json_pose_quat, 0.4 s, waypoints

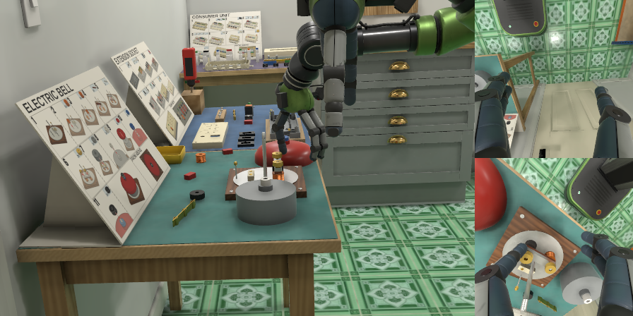R 423 -266 897, -6 7 -100, -67 73 9, 84, tips 0 -51 146, 12 50 147, -12 51 146. L 410 290 1115, 0 0 -100, 17 98 0, 126, tips 0 75 145, 12 -74 147, -12 -74 147. Base. Camera 489 917 1255, 6 -95 -30, -100 -4 -6
{"right": {"position": [0.423, -0.266, 0.897], "rotation": [0.014, 0.362, -0.931, -0.042], "gripper": 0.084, "thumb": [0.000, -0.051, 0.146], "index": [0.012, 0.050, 0.147], "middle": [-0.012, 0.051, 0.146]}, "left": {"position": [0.410, 0.290, 1.115], "rotation": [0.001, 0.087, 0.996, 0.002], "gripper": 0.126, "thumb": [0.000, 0.075, 0.145], "index": [0.012, -0.074, 0.147], "middle": [-0.012, -0.074, 0.147]}, "base": [0.000, 0.000, 0.000]}

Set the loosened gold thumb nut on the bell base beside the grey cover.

{"right": {"position": [0.445, -0.289, 0.894], "rotation": [0.006, 0.349, -0.937, -0.017], "gripper": 0.049, "thumb": [0.000, -0.030, 0.145], "index": [0.012, 0.031, 0.146], "middle": [-0.012, 0.031, 0.147]}, "left": {"position": [0.411, 0.290, 1.115]}}
